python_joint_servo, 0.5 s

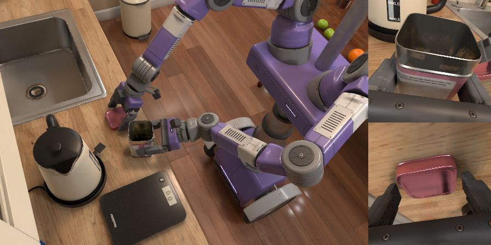R joints -2 66 -10 74 -41 13 33, 670 -170 23, 50 0 -87, 0 100 0, 94. L joints 30 93 48 94 -14 -50 107, 638 -34 56, 91 -33 -26, -34 -94 0, 77. Torso joints 352. Camera 779 414 908, -30 -45 -84, -90 44 8
right.servo_j([-0.043, 1.150, -0.179, 1.284, -0.710, 0.230, 0.574])
right.gripper.move(0.094)
left.servo_j([0.521, 1.623, 0.841, 1.642, -0.250, -0.874, 1.863])
left.gripper.move(0.077)
torso.move(0.352)

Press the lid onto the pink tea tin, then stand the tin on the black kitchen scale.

right.servo_j([-0.036, 1.161, -0.173, 1.272, -0.709, 0.227, 0.569])
right.gripper.move(0.054)
left.servo_j([0.520, 1.624, 0.840, 1.639, -0.250, -0.874, 1.862])
left.gripper.move(0.067)
